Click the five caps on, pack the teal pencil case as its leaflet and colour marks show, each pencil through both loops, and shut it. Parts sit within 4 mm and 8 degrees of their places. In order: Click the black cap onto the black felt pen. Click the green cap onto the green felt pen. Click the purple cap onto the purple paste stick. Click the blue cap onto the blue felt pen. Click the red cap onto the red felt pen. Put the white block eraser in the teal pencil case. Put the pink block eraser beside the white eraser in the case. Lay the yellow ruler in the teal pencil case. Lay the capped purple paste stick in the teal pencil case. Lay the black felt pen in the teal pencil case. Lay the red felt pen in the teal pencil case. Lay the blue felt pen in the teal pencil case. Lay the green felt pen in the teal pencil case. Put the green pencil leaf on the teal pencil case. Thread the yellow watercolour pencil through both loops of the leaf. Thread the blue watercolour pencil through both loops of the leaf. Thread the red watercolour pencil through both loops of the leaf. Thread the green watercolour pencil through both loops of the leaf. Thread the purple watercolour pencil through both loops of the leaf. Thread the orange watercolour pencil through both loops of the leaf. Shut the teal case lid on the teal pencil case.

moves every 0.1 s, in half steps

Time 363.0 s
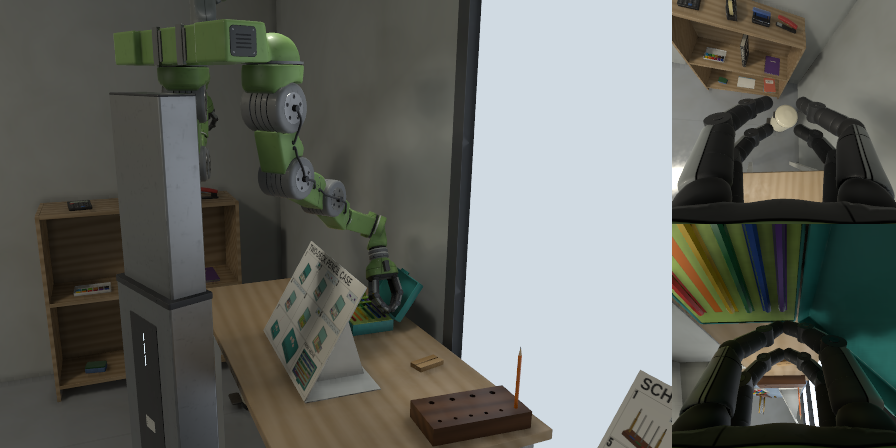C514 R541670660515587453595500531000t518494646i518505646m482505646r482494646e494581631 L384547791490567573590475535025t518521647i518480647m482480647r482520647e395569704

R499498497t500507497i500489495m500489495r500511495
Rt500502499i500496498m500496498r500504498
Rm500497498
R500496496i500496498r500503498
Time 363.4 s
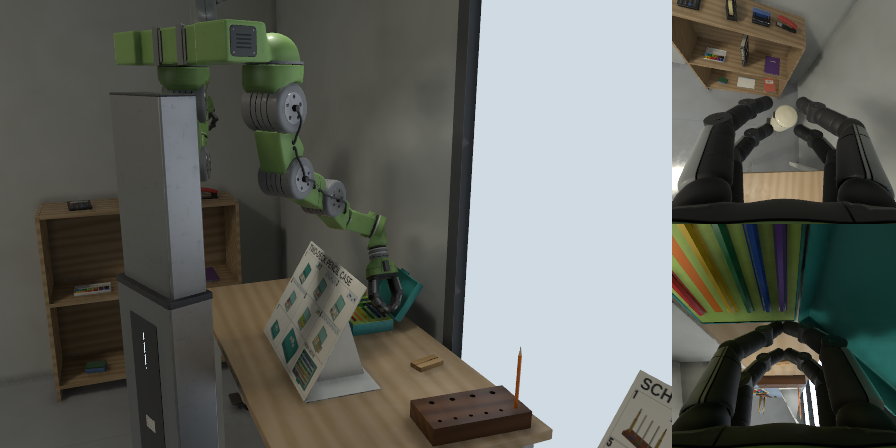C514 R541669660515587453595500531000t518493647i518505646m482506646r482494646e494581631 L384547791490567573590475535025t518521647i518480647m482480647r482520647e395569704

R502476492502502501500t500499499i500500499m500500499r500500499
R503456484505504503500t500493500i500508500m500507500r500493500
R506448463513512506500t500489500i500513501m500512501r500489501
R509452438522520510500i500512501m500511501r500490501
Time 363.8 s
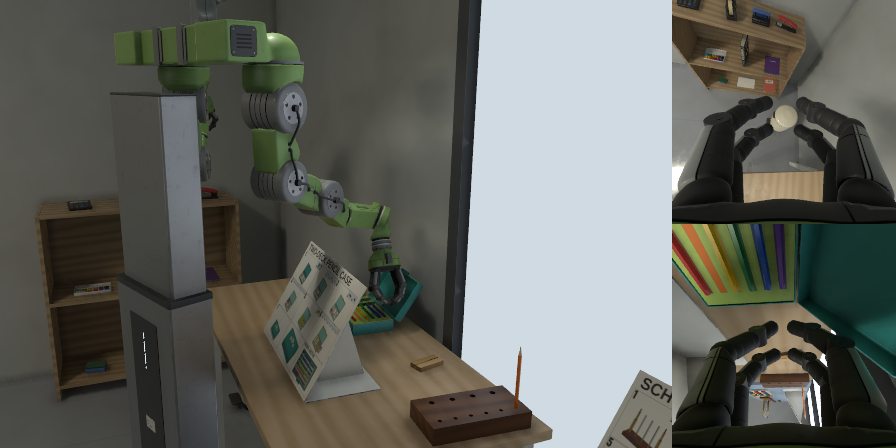C514 R542661656511590458597501526013t518484646i518514647m482514646r482486646e492580625 L384547792490567573590475535025t518521647i518480647m482480647r482520647e395569704

R513454426528524511500i500507500
R514456427531524510500
R518458433530522507500
R522462440531522506500t500501500i500499500m500499500
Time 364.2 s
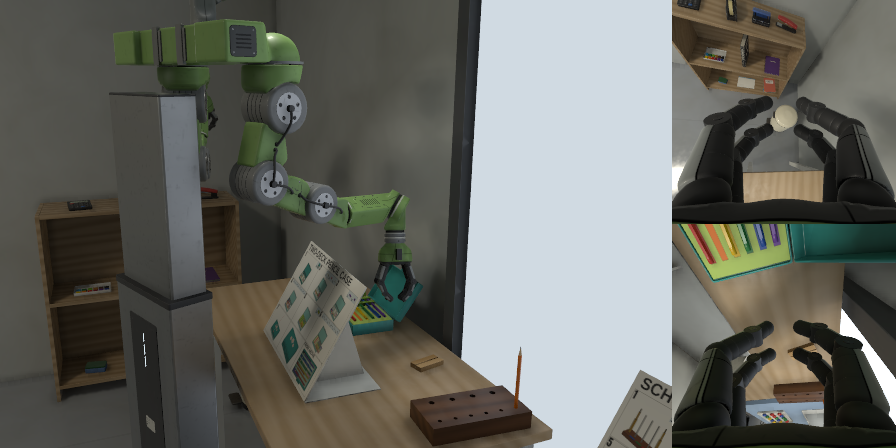C514 R545653642500598479599502511021t518482646i518518646m482518647r482482647e487579608 L384547791490567573590475535025t518521647i518480647m482480647r482520647e395569704

R525464441532522502500i500499500m500499500
R529466443533522500500r500501500
R534468443531522499500
R535470444532520497500
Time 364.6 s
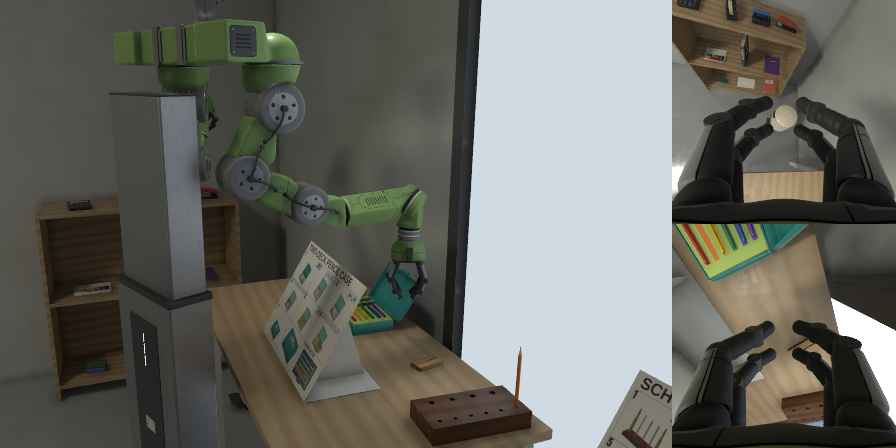C514 R551646632498600502600502496019t518483646i518517646m482517647r482483647e483578598 L384547791490567573590475535025t518521647i518480647m482480647r482520647e395569704

R541470442533520496500
R543472441532520493500
R546474440531522490500
R547478438530522488500
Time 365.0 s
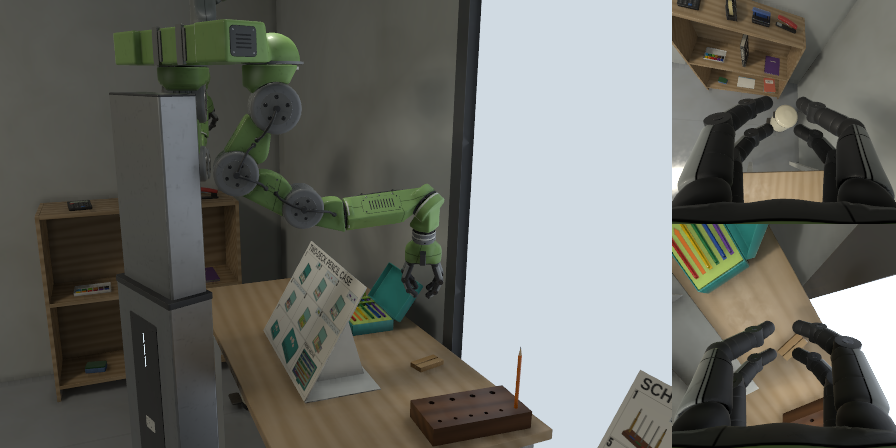C514 R561640621505597525598499481019t518483646i518517646m482517647r482483647e481578593 L384547791490567573590475535025t518521647i518480647m482480647r482520647e395569704

R549480434528522487500
R549482433528524487500
R550482431528524487500
R551484429527524484500
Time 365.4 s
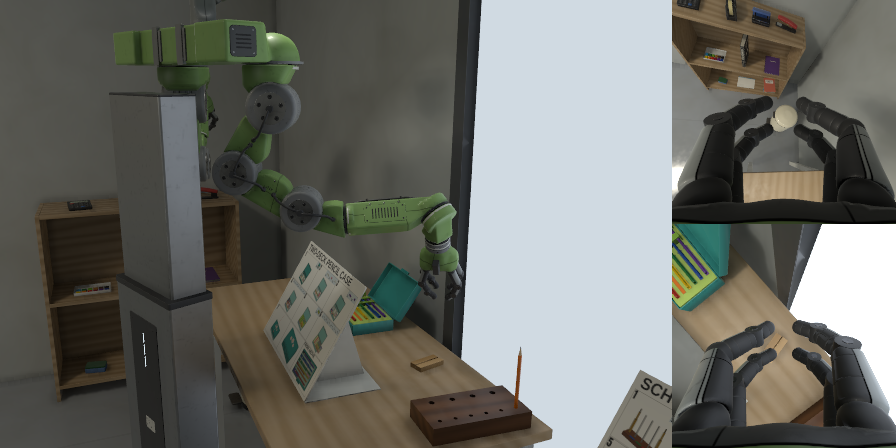C514 R572636608519589542594496465019t518483646i518517646m482517647r482483647e482579589 L384547791490567573590475535025t518521647i518480647m482480647r482520647e395569704

R549486428524526482500
R547488425524528482500
R543488423521528483500
R539488421521528483500
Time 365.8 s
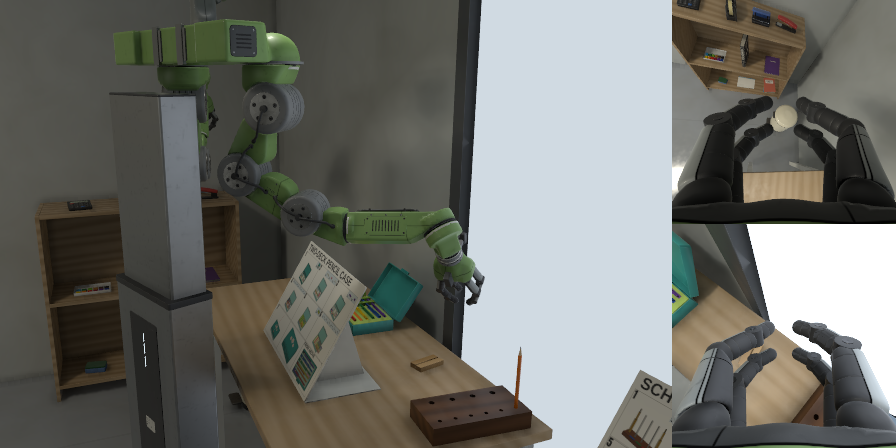C514 R582634593538578551585493447019t518483646i518517646m482517647r482483647e484580585 L384547791490567573590475535025t518521647i518480647m482480647r482520647e395569704

R537492422519530483500
R536494420519532483500
R531496420517532482500
R527496420515532483500
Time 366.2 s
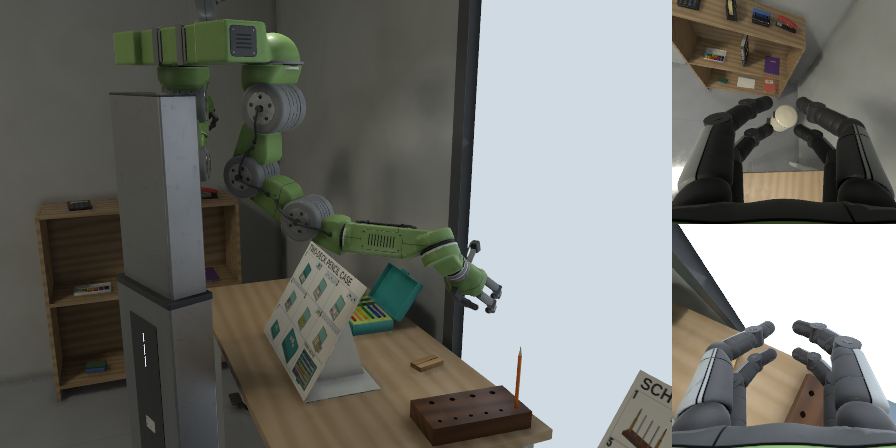C514 R590632577557565550570493429019t518483646i518517646m482517647r482483647e486582581 L384547791490567573590475535025t518521647i518480647m482480647r482520647e395569704

R521498422515534483500
R519498423514534484500
R515500425512534484500
R513500426511536485500
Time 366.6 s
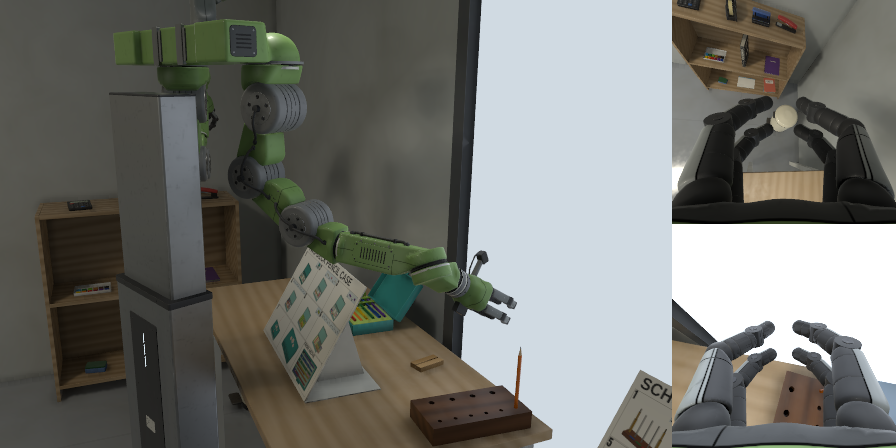C514 R594632561575553540551494414019t518483646i518517646m482517647r482483647e485585578 L384547791490567573590475535025t518521647i518480647m482480647r482520647e395569704

R507502428511536485500
R506502430509536486500
R504504431509538486500
R499506436508538488500
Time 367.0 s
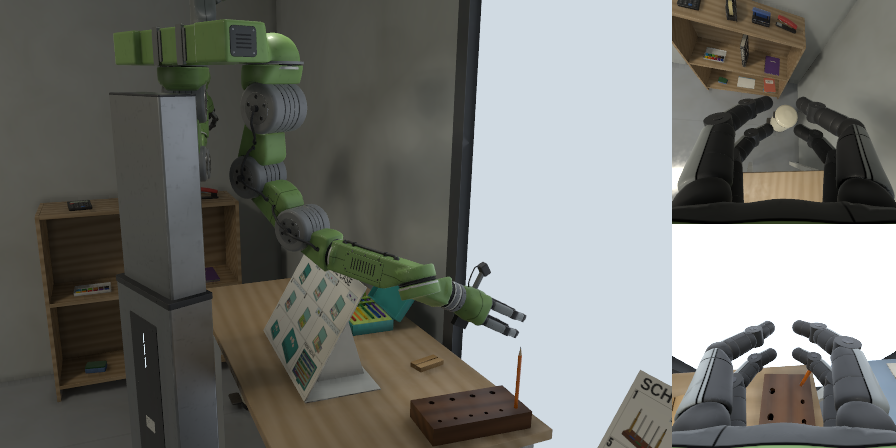C514 R596632546587543523527497404019t518483646i518517646m482517647r482483647e483587578 L384547791490567573590475535025t518521647i518480647m482480647r482520647e395569704

R497510441508538488500
R495518449507534490500
R496532467503522495500
R498540486
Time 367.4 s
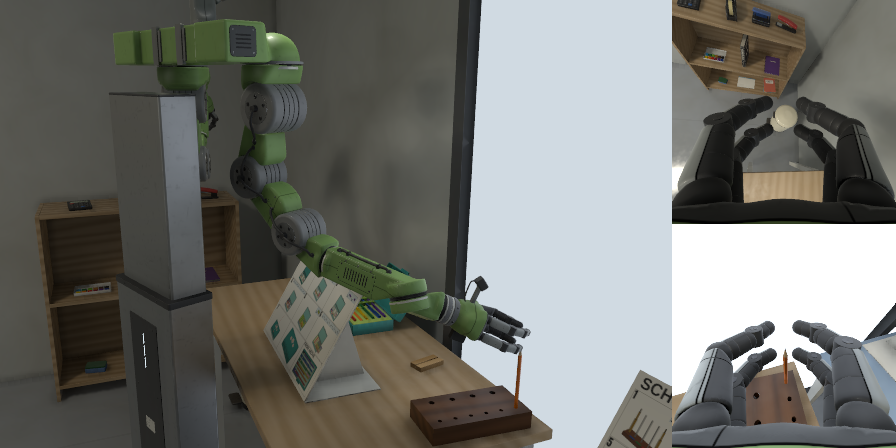C514 R596636537592538507508500400019t518483646i518517646m482517647r482483647e481590579 L384547791490567573590475535025t518521647i518480647m482480647r482520647e395569704

R500530496
hold
hold
hold
R497498501
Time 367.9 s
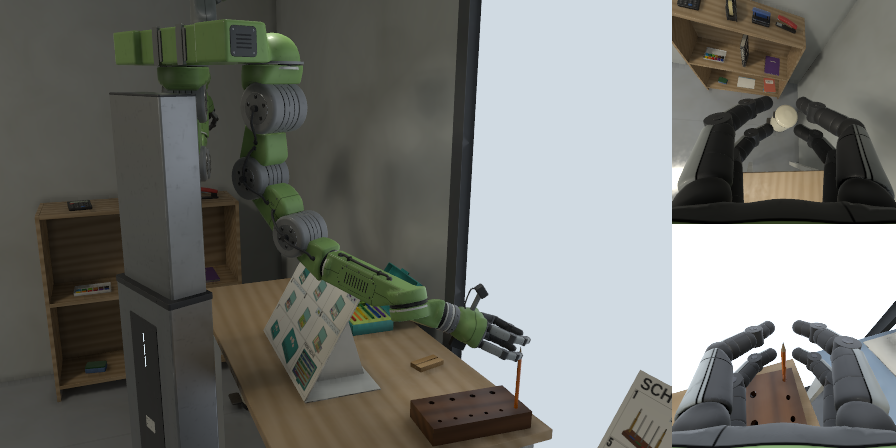C514 R596639536592538507508499400019t518483646i518517646m482517647r482483647e481591578 L384547791490567573590475535025t518521647i518480647m482480647r482520647e395569704

hold
R498500499
hold
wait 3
R497498501
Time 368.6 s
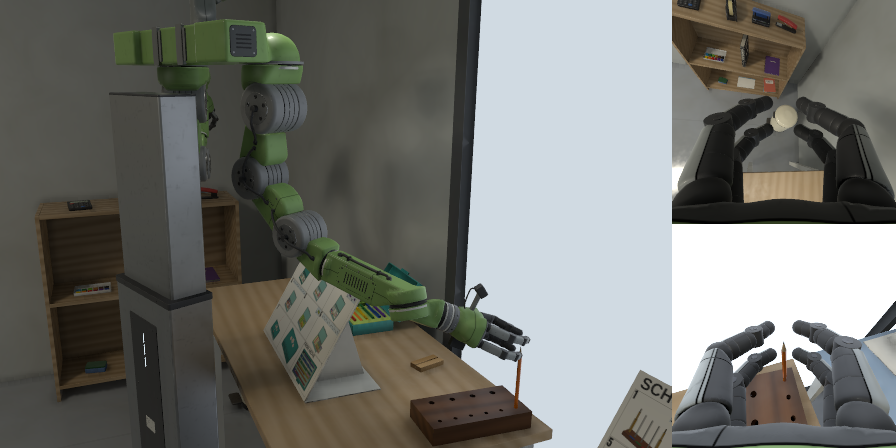C514 R596639536592538507508499400019t518483646i518517646m482517647r482483647e481591578 L384547791490567573590475535025t518521647i518480647m482480647r482520647e395569704

hold
hold
hold
R498526499503500499500
R498554499
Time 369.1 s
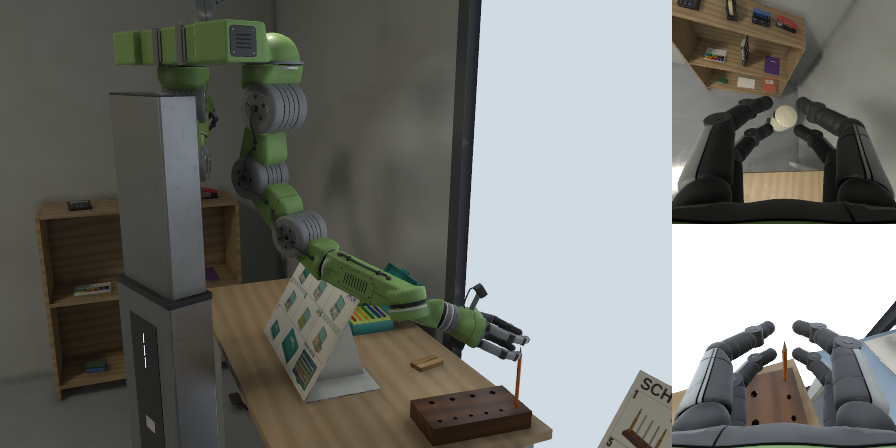C514 R596641537592538507508500400019t518483646i518517646m482517647r482483647e481592578 L384547791490567573590475535025t518521647i518480647m482480647r482520647e395569704

R498576499
R499584497
R498590499
R498588499
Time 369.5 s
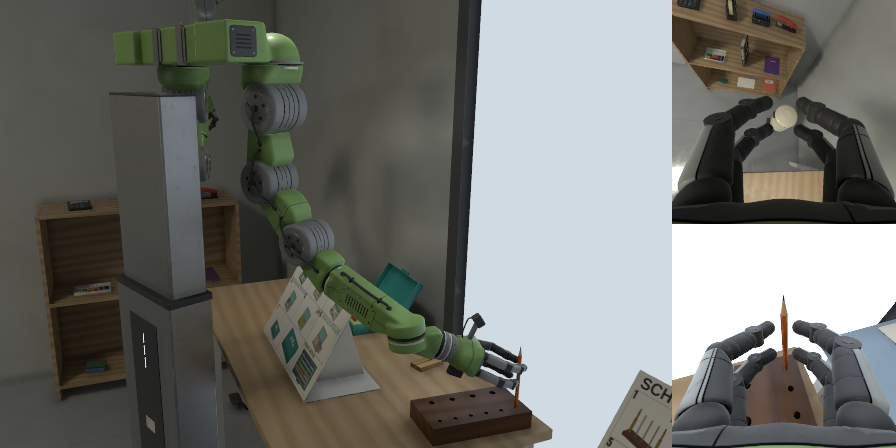C514 R596657537593537508508500400019t518483646i518517646m482517647r482483647e486596574 L384547791490567573590475535025t518521647i518480647m482480647r482520647e395569704

R498572499
R498550499
R496526498
hold
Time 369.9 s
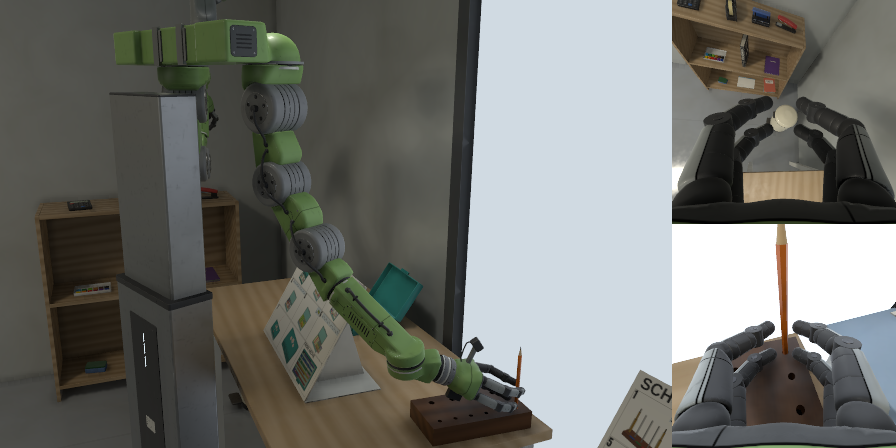C514 R596669537593537507508500400019t518483646i518517646m482517647r482483647e491597570 L384547791490567573590475535025t518521647i518480647m482480647r482520647e395569704

hold
hold
hold
R500498500
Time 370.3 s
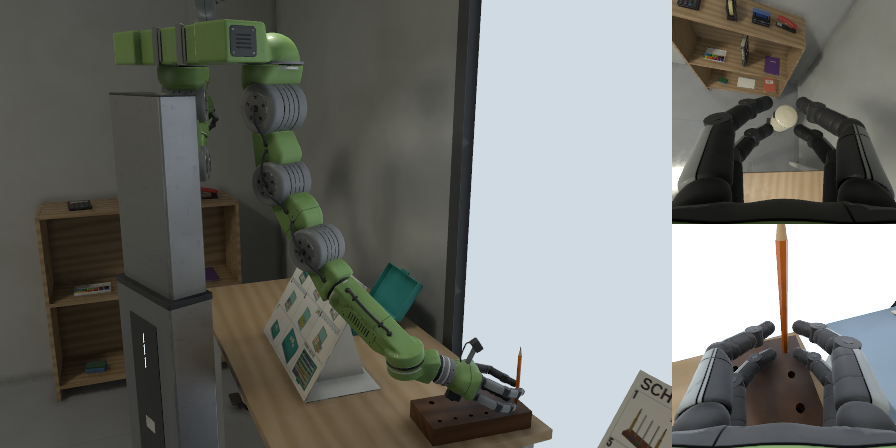C514 R595669537592537507508500400019t518483646i518517646m482517647r482483647e491597570 L384547791490567573590475535025t518521647i518480647m482480647r482520647e395569704

hold
hold
Rt500502500i500498500m500497500r500503500
Rt500504500i500495500m500495500r500505500
Rt500504500m500495500r500505500
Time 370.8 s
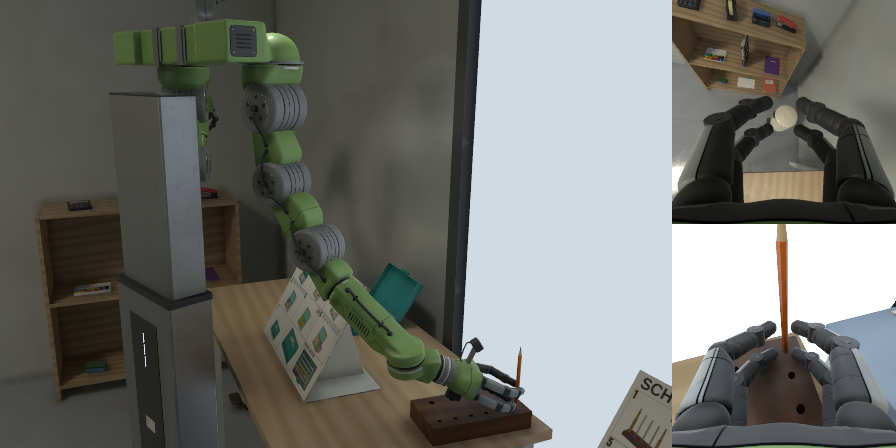C514 R596669537592537507508500400013t518485646i518515647m482514647r482486647e491597570 L384547791490567573590475535025t518521647i518480647m482480647r482520647e395569704

Rt500504500i500495500m500495500r500505500
Rt500504500i500495500m500495500r500505500
Rt500504500i500495500m500495500r500505500
Rt500504500i500495500m500494500r500505500
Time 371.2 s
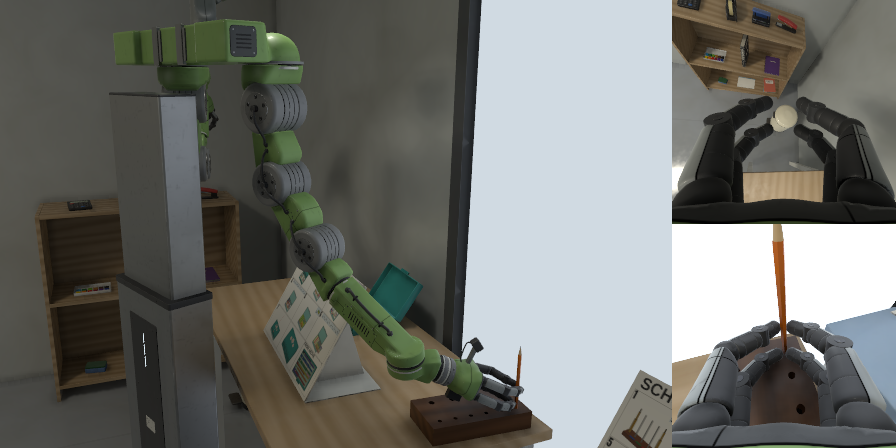C514 R596669537592537507508500400005t518490647i518510647m482509647r482492647e491597570 L384547791490567573590475535025t518521647i518480647m482480647r482520647e395569704

Rt500501500i500499500m500497500r500503500
Rt500503498i500493497m500495497r500505497
Rt500507496i500487493m500490494r500510494
Rt500510495i500484492m500487493r500513493
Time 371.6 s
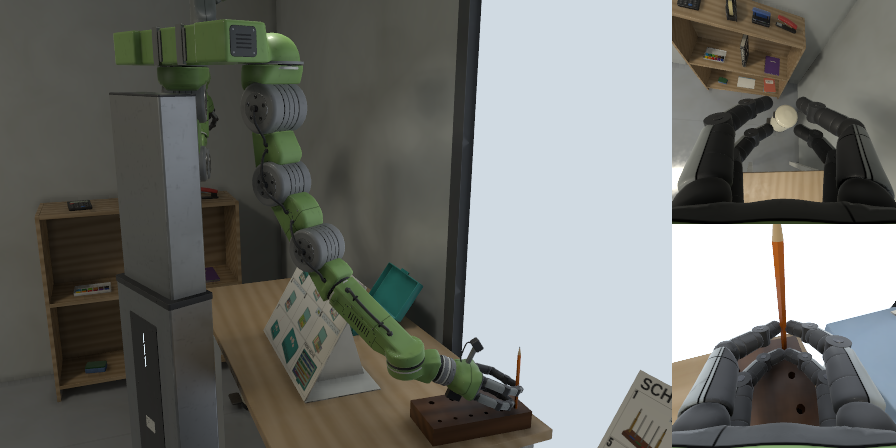C514 R596669537592537507508500400002t518490646i518509646m482506646r482494645e491597570 L384547791490567573590475535025t518521647i518480647m482480647r482520647e395569704

Ri500486493
hold
hold
R498472499
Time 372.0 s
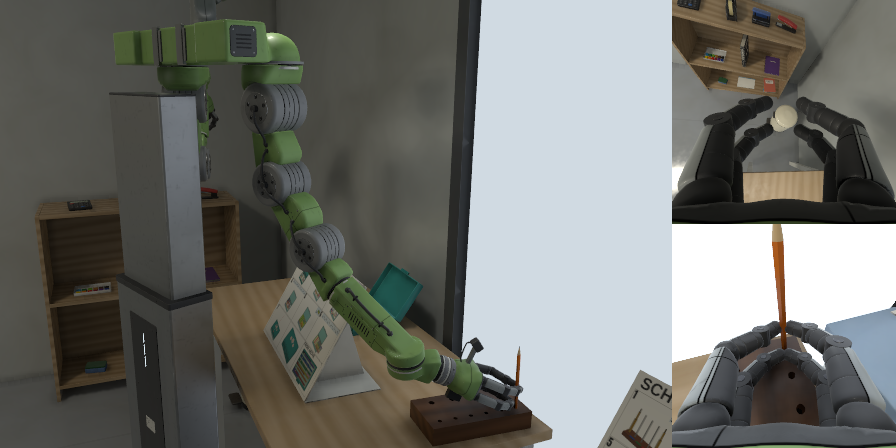C514 R596669537592538507508500400002t518491646i518509646m482506645r482494645e491597570 L384547791490567573590475535025t518521647i518480647m482480647r482520647e395569704

R499446502
R500426509499498502500
R500424524498492504500
R503434555493482510500
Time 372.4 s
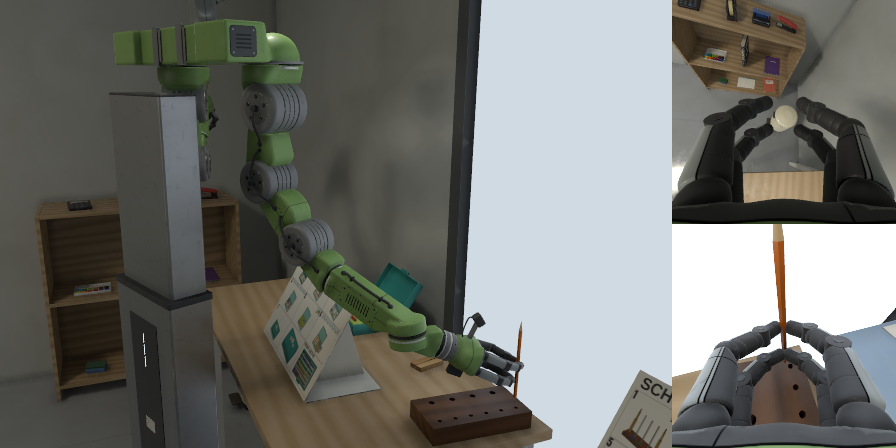C514 R596654540591540510511499401002t518491646i518508646m482506645r482494645e485595576 L384547791490567573590475535025t518521647i518480647m482480647r482520647e395569704

R504452586491474515500
R501468602491468520500
R494476606492466523500
R485482606492466523500
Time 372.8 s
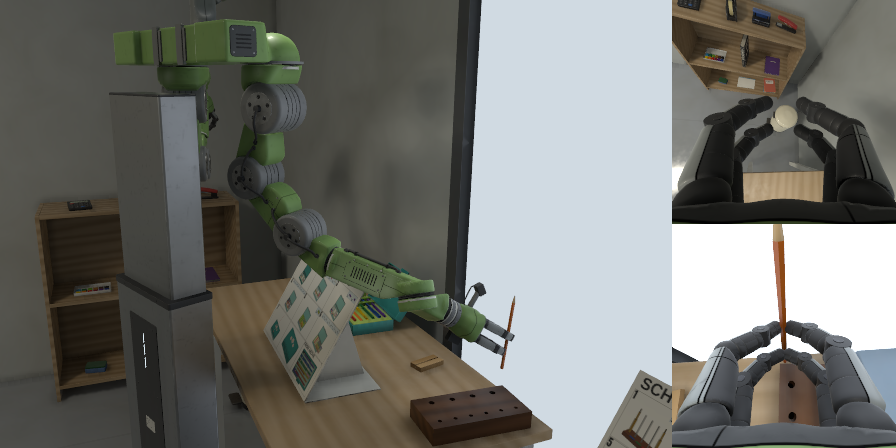C514 R595648561581554525532495405002t518491646i518508646m482506645r482494645e481591581 L384547791490567573590475535025t518521647i518480647m482480647r482520647e395569704

R477488604492468523500
R469492603493468525500
R463498602493468525500
R458502598493468525500
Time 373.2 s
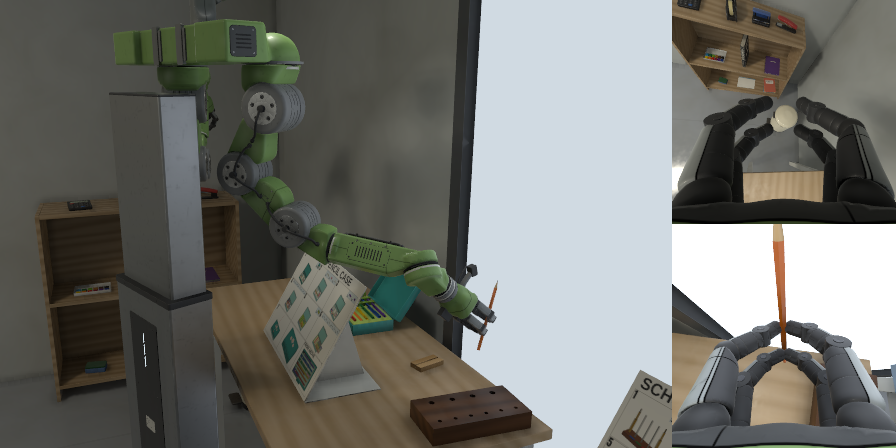C514 R588647583564568536552496415002t518491646i518508646m482506645r482494645e478587585 L384547791490567573590475535025t518521647i518480647m482480647r482520647e395569704

R453508595494468528500
R448512591494468528500
R444516586492470527500
R440518580490470526500
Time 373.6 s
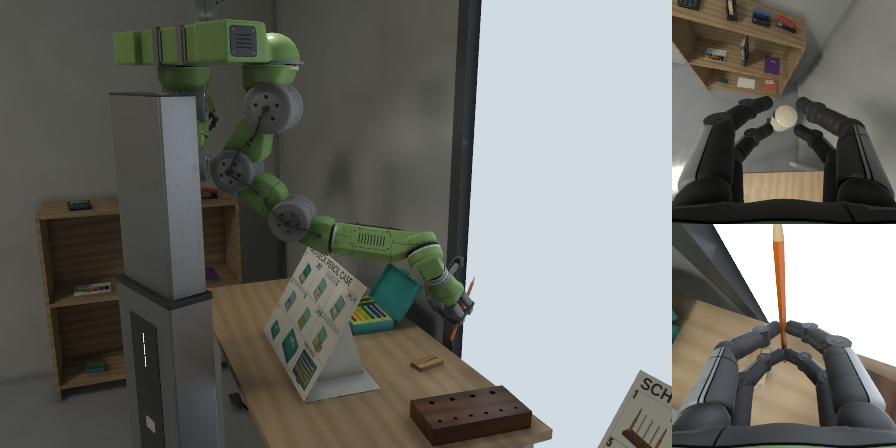C514 R577650601542581541568502427002t518491646i518508646m482506645r482494645e477584588 L384547791490567573590475535025t518521647i518480647m482480647r482520647e395569704

R437520577489468528500
R435522571487470527500
R435524567486470524500
R433526562484470524500
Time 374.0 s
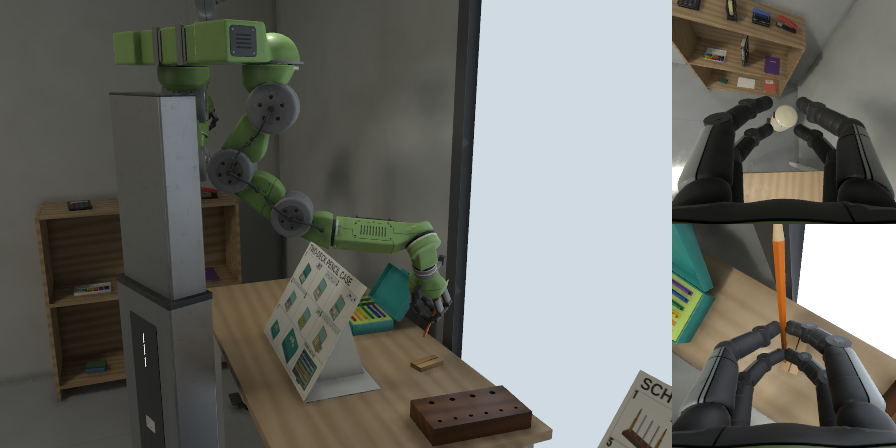C514 R564655615519590539581508442002t518491646i518508646m482506645r482494645e477582590 L384547791490567573590475535025t518521647i518480647m482480647r482520647e395569704

R436524556484470524500
R437526550483470523500
R438526546481472522500
R440526543478472518500
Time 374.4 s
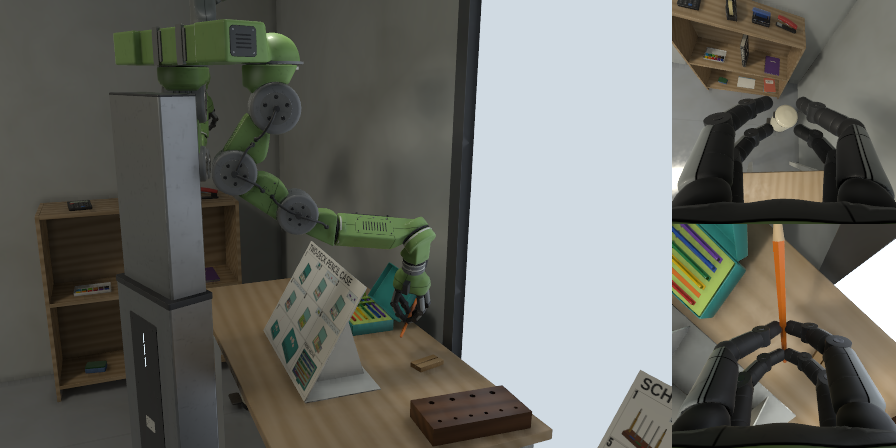C514 R550661625498596527589514457002t518491646i518508646m482506645r482494645e478581592 L384547791490567573590475535025t518521647i518480647m482480647r482520647e395569704

R443524537476472518500e518490517 Le499500502
R447522533475472515500
R450520532476472513500
R452520531475472510500
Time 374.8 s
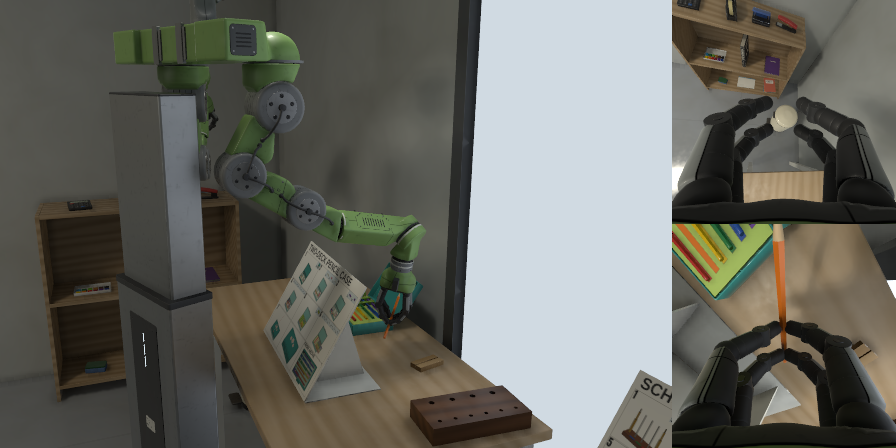C514 R539665632485599508595517473002t518491646i518508646m482506645r482494645e481580596 L384547791490567573590475535025t518521647i518480647m482480647r482520647e395569704

R456516528474472508500
R460514528473472505500
R465510528472472502500
R469504528471472500500
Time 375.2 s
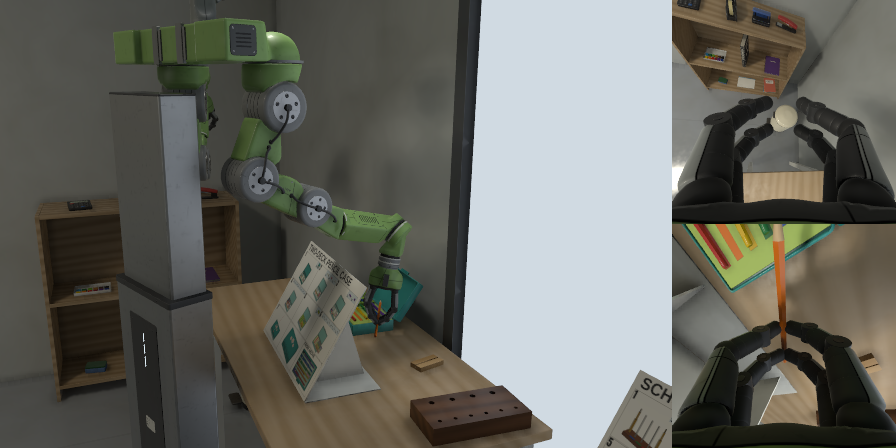C514 R531668637483597484598516489002t518491646i518508646m482506645r482494645e484580602 L384547791490567573590475535025t518521647i518480647m482480647r482520647e395569704

R471500528473470496500
R476496533475470493500
R477492535477470492500
R479484539478470490500
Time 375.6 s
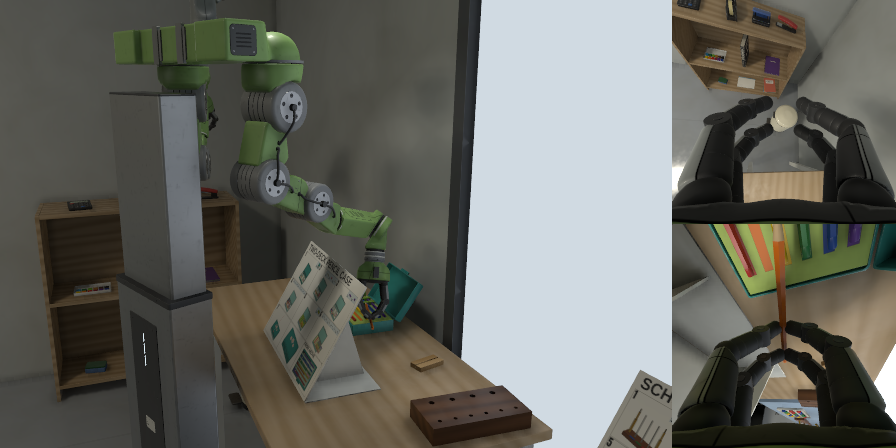C514 R527667644494593465599510508002t518491646i518508646m482506645r482494645e485579610 L384547791490567573590475535025t518521647i518480647m482480647r482520647e395569704

R480480542479470488500
R481474549481470484500
R481472549484472483500
R487486536490480489500
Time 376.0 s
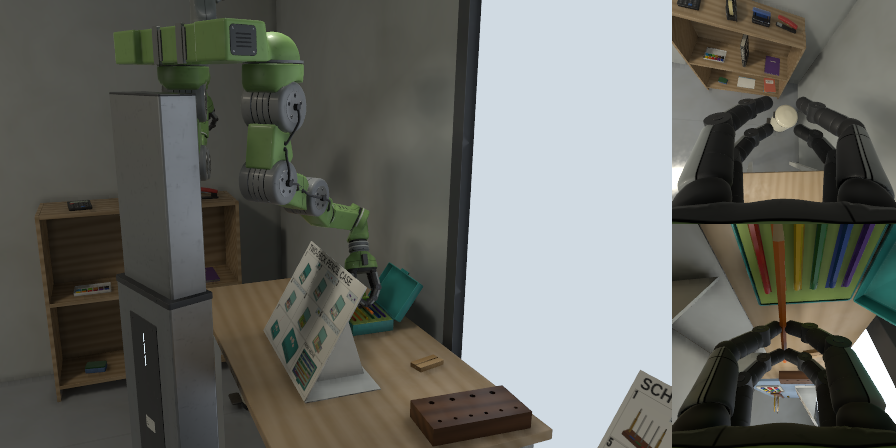C514 R523662653512587453596501527002t518491646i518508646m482506645r482494645e483577619 L384547791490567573590475535025t518521647i518480647m482480647r482520647e395569704

R492504521494488493500
R497510507
R497504501501498498500
hold
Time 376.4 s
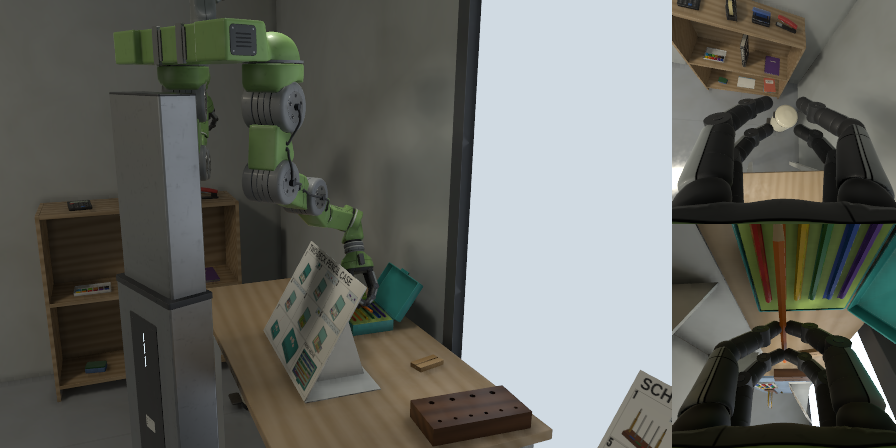C514 R523663655516586452595500531002t518491646i518508646m482506645r482494645e482578622 L384547791490567573590475535025t518521647i518480647m482480647r482520647e395569704

hold
R501498498
hold
hold
hold
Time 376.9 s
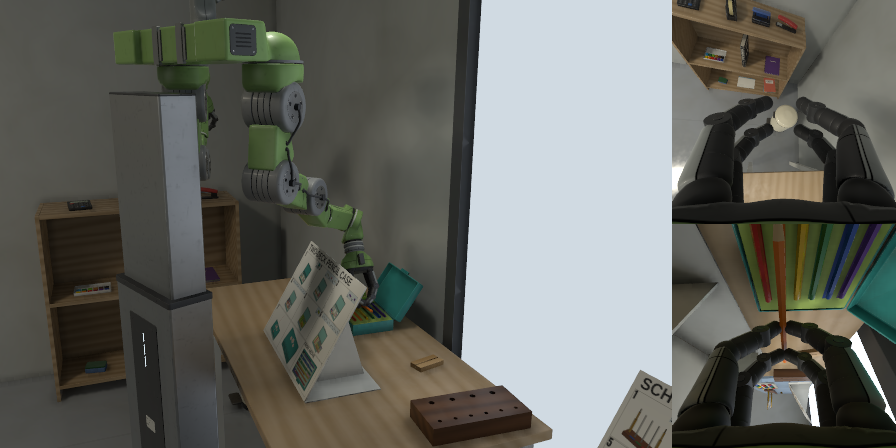C514 R523663655516586452595500531002t518491646i518508646m482506645r482494645e482578621 L384547791490567573590475535025t518521647i518480647m482480647r482520647e395569704

hold
hold
hold
R500500496
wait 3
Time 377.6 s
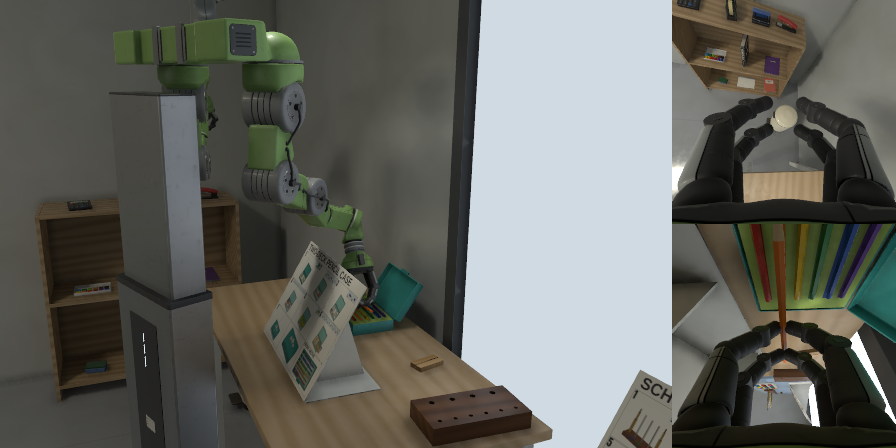C514 R523663655516586452595500531002t518491646i518508646m482506645r482494645e482578621 L384547791490567573590475535025t518521647i518480647m482480647r482520647e395569704

R501516498498500499500
R500534500e507518514
R498538504497500501500
R497532507
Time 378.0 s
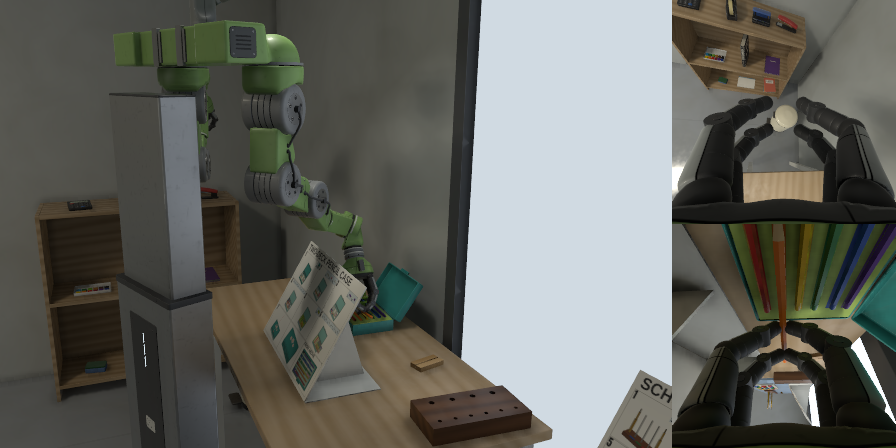C514 R523669656516586451595500531002t518491646i518508646m482506645r482494645e483581624 L384547791490567573590475535025t518521647i518480647m482480647r482520647e395570704

R496518514
R492510516
R491502520
R491500520
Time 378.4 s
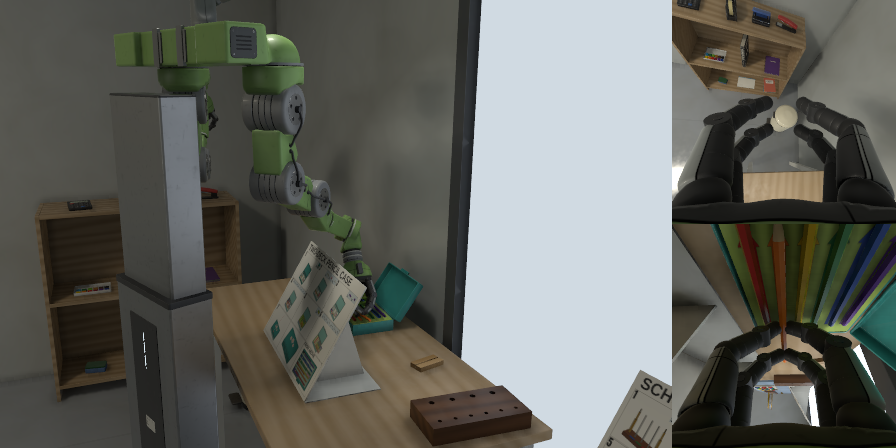C514 R522671659516585450595500530002t518491646i518508646m482506645r482494645e484580628 L384547791490567573590475535025t518521647i518480647m482480647r482520647e395570704

R494498513e500506509 Le503500499
R498498504
hold
hold
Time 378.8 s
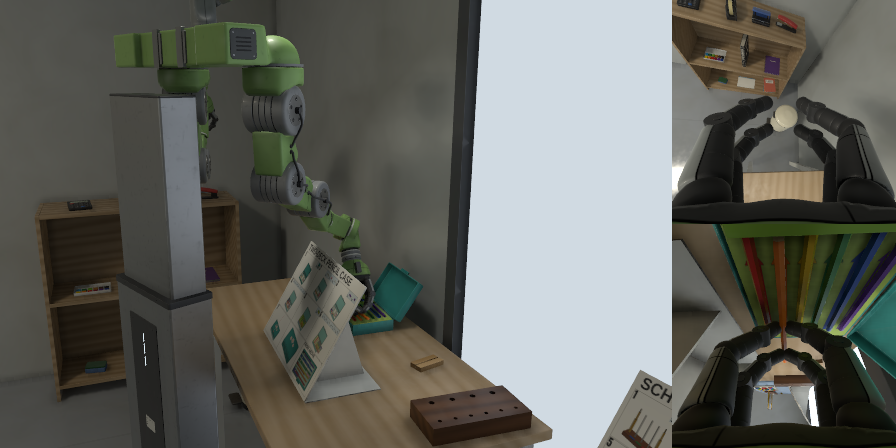C514 R521671661516586451595500531002t518491646i518508646m482506645r482494645e484581629 L384547791490567573590475535025t518521647i518480647m482480647r482520647e395569704

Rt500507497i500490496m500491496r500509496
Rt500502499i500496499m500497499r500503499
Rt500499500i500501500m500501500r500499500
Rt500499500m500501500r500499500
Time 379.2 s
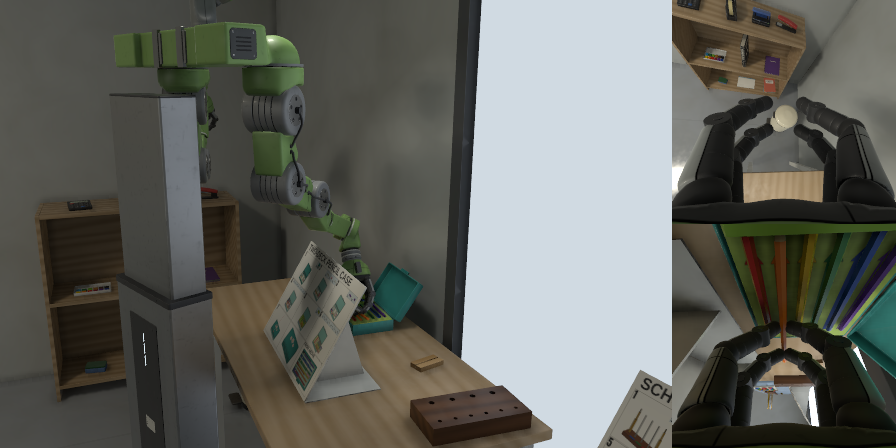C514 R521671661515586451595500531004t518490646i518510647m482507646r482493646e484581629 L384547791490567573590475535025t518521647i518480647m482480647r482520647e395569704

Rt500498500i500502500m500502500r500498500
hold
hold
Rm500501500r500499500
